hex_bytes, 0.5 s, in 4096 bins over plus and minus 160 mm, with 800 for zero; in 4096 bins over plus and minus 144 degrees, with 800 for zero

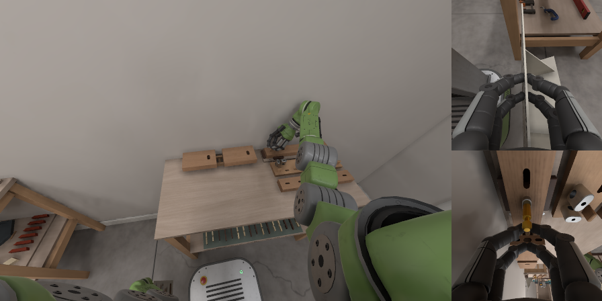R 254 611 567, -49 87 -8, 17 1 -99, 2, tips 19 -7 147, 18 11 146, -18 6 145, -18 -5 145. L -329 1032 -204, 9 71 -70, -99 2 -11, 0, tips 18 3 145, 18 -9 145, -18 -9 145, -18 4 145. Base. Camera 1554, 0 75 66, 100 0 0

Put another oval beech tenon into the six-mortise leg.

80D7FF815800800800FFF8007E580C80081A81280081A8158007E5817800800800800800800FFF800800800800800800800800800800800800800800800
